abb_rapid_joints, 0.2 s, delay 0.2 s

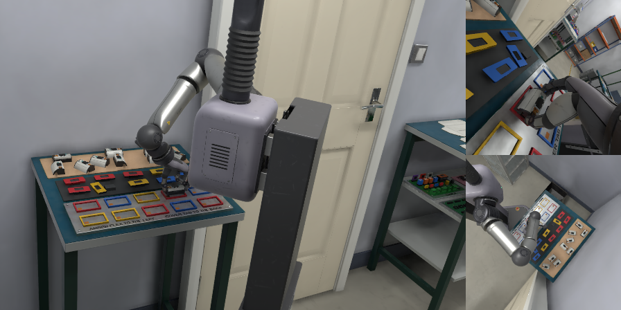R joints 108 57 36 134 88 88 27, 251 -237 889, 0 0 -100, -71 -70 0, 51, tips 13 7 104, 20 71 105, 5 71 105, -8 36 47. Torso joints 835. Base. Camera -201 1023 1626, 21 -89 -41, -95 -28 13
MoveAbsJ [108.5,57.0,36.2,133.6,88.4,88.2,27.2], vmax, fine, tool0;
g_MoveTo 50.9;
Set_thumb [12.7,7.4,104.5];
Set_index [19.7,70.8,105.5];
Set_middle [5.5,71.0,105.0];
Set_ring [-8.4,35.8,46.6];
Set_torso [834.6];
Set_base [0.0,0.0,0.0];

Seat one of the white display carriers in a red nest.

MoveAbsJ [108.1,57.0,35.9,133.3,87.8,87.8,26.8], vmax, fine, tool0;
g_MoveTo 36.5;
Set_thumb [13.7,24.7,103.2];
Set_index [19.1,61.0,104.2];
Set_middle [5.3,63.4,103.7];
Set_ring [-8.4,35.9,46.5];
Set_base [0.0,0.1,0.0];
